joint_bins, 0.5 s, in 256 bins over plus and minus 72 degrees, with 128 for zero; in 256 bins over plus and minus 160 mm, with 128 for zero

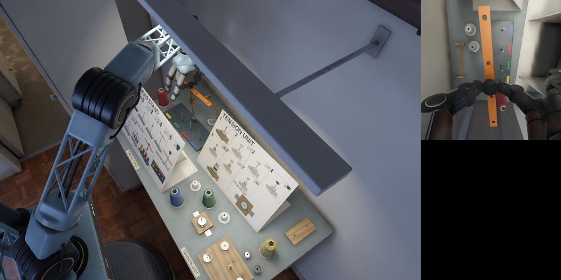R joints -21 41 25 70 -17 72 -142, 713 460 1104, 0 0 -100, -99 -14 0, 21, tips 0 -24 175, 30 103 173, 0 20 177, -30 94 176. Torso joints 492. Base. Camera 419 -375 1982, 23 51 -83, 90 -44 -2

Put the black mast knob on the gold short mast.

128 128 128 129 128 127 128 10 128 128 128 128 128 128 128 128 128 128 128 128 128 128 128 128
